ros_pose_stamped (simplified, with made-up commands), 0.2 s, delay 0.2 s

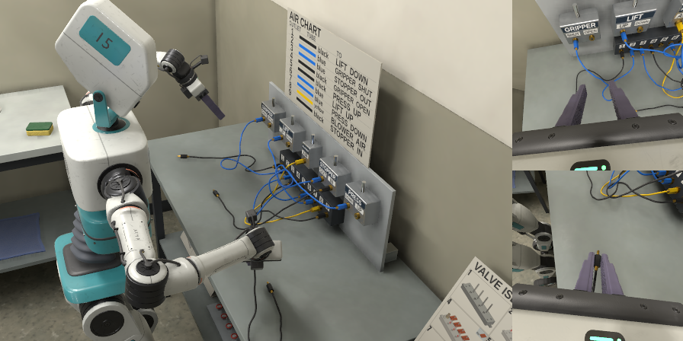R 367 -315 940, 21 61 -77, 94 -34 0, 14. L 477 278 1117, 58 0 -82, -1 -100 -1, 46. Base. Camera -124 -1472 2010, 34 78 -52, 92 -39 1
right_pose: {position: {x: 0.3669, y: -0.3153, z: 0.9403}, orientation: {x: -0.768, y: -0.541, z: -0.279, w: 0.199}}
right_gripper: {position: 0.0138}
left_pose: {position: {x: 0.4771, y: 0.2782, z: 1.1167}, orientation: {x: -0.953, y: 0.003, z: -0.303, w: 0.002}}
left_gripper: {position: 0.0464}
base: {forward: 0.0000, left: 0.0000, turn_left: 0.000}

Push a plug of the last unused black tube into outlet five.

right_pose: {position: {x: 0.4146, y: -0.2379, z: 0.9739}, orientation: {x: -0.870, y: -0.411, z: -0.246, w: 0.119}}
right_gripper: {position: 0.0000}
left_pose: {position: {x: 0.4773, y: 0.2784, z: 1.1165}, orientation: {x: -0.953, y: 0.004, z: -0.303, w: 0.002}}
